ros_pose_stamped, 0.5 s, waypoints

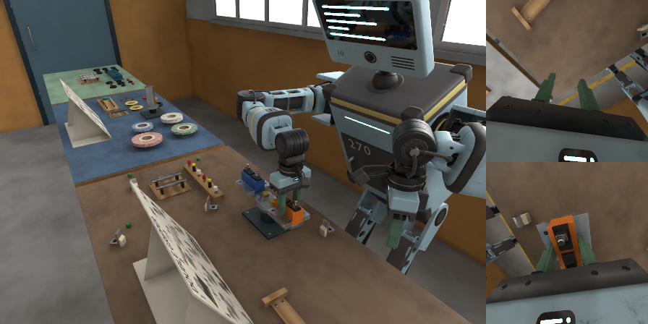R 452 -1 114, 0 0 -100, 100 -2 0, 40. L 435 318 229, 1 0 -100, -77 -63 -1, 44. Base. Camera 977 637 701, -45 -76 -47, -85 52 -3
right_pose: {position: {x: 0.4517, y: -0.0010, z: 0.1144}, orientation: {x: 0.714, y: 0.700, z: 0.000, w: 0.003}}
right_gripper: {position: 0.0396}
left_pose: {position: {x: 0.4346, y: 0.3180, z: 0.2287}, orientation: {x: -0.904, y: 0.428, z: -0.006, w: 0.004}}
left_gripper: {position: 0.0437}
base: {forward: 0.0000, left: 0.0000, turn_left: 0.000}

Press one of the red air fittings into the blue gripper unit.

right_pose: {position: {x: 0.4513, y: -0.0006, z: 0.1198}, orientation: {x: 0.714, y: 0.700, z: 0.000, w: 0.003}}
right_gripper: {position: 0.0556}
left_pose: {position: {x: 0.4340, y: 0.3182, z: 0.2285}, orientation: {x: -0.904, y: 0.428, z: -0.006, w: 0.004}}
